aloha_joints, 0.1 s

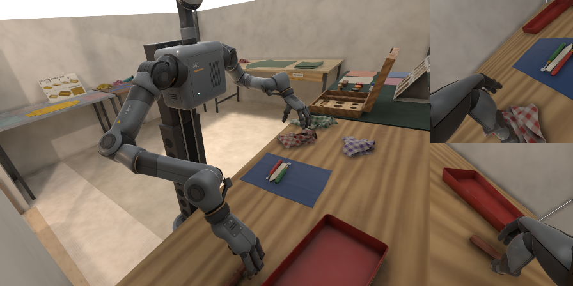R joints -1 53 -14 101 34 -50 29, 549 -427 846, 1 0 -100, 100 -9 1, 44, tips 16 17 124, 26 77 125, 6 77 125, -15 77 121. L joints -23 54 -8 140 30 -62 26, 418 271 924, 0 -1 -100, -97 24 0, 96, tips 17 13 122, 29 -106 123, 6 -107 125, -18 -107 121. Torso joints 707. Base. Camera 749 -716 1379, -58 66 -47, 78 61 -11
[-0.393, 0.947, -0.144, 2.450, 0.531, -1.079, 0.455, 1.00, 0.017, 0.013, 0.122, 0.029, -0.106, 0.123, 0.006, -0.107, 0.125, -0.018, -0.107, 0.121, -0.023, 0.933, -0.237, 1.758, 0.599, -0.877, 0.501, 0.46, 0.016, 0.017, 0.124, 0.026, 0.077, 0.125, 0.006, 0.077, 0.125, -0.015, 0.077, 0.121, 0.707, 0.000, 0.000, 0.000]

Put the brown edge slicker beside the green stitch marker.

[-0.393, 0.947, -0.144, 2.450, 0.531, -1.079, 0.455, 1.00, 0.017, 0.013, 0.122, 0.029, -0.106, 0.123, 0.006, -0.107, 0.125, -0.018, -0.107, 0.121, -0.021, 0.924, -0.245, 1.743, 0.590, -0.866, 0.498, 0.46, 0.017, 0.016, 0.124, 0.027, 0.077, 0.125, 0.006, 0.077, 0.125, -0.016, 0.077, 0.120, 0.707, 0.000, 0.000, 0.000]
